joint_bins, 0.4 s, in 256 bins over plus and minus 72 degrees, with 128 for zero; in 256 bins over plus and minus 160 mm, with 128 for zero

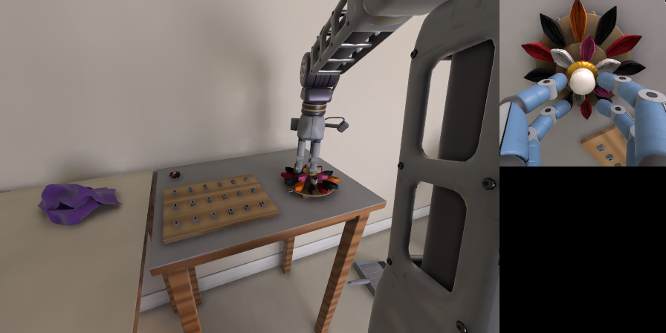R joints 20 12 102 0 66 -167, 771 -167 70, 1 -1 -100, -84 54 -1, 33, tips 19 -25 147, 18 24 147, -18 24 147, -18 -24 146. Torso joints 125. Base. Head -19 28. Camera 328 160 344, 83 -29 -47, -33 -94 0

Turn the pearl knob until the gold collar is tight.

128 128 128 128 128 128 39 128 134 129 128 124 128 128 124 128 128 134 128 128 128 128 128 128 128
